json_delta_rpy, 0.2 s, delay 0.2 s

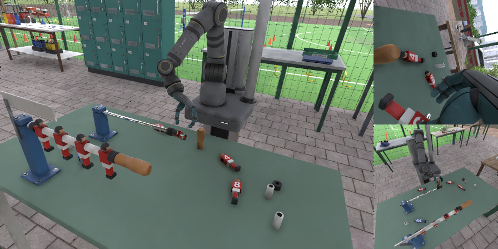R 423 33 153, 44 6 -90, -9 100 2, 41, tips 13 12 105, 18 66 105, 3 66 106. Base. Camera 1080 378 560, -78 -40 -48, -47 88 3

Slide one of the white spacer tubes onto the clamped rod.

{"arm": {"position": {"x": 14.9, "y": 43.2, "z": -2.0}, "rotation": {"roll": 2.7, "pitch": 3.8, "yaw": -9.6}, "grip": 0.52}}
